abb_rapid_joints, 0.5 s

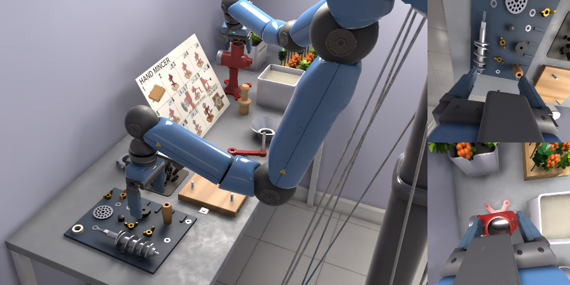R joints 29 42 57 -21 -85 55, 606 -600 187, 4 -44 -90, -100 -10 0, 78. L joints 8 8 105 0 -114 -8, 471 272 131, 0 0 -100, 0 -100 0, 94. Torso joints 799. Base. Camera -55 1015 901, 35 -75 -55, -90 -43 1
T_ROB_R: MoveAbsJ [29.0,42.4,57.3,-21.5,-84.8,54.6], vmax, fine, tool0;
T_ROB_R: g_MoveTo 78.0;
T_ROB_L: MoveAbsJ [8.2,8.4,105.4,0.0,-113.9,-8.2], vmax, fine, tool0;
T_ROB_L: g_MoveTo 94.0;
Set_torso [799.5];
Set_base [0.0,0.0,0.0];

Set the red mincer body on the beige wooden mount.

T_ROB_R: MoveAbsJ [28.9,42.2,56.9,-21.5,-84.2,54.9], vmax, fine, tool0;
T_ROB_R: g_MoveTo 38.0;
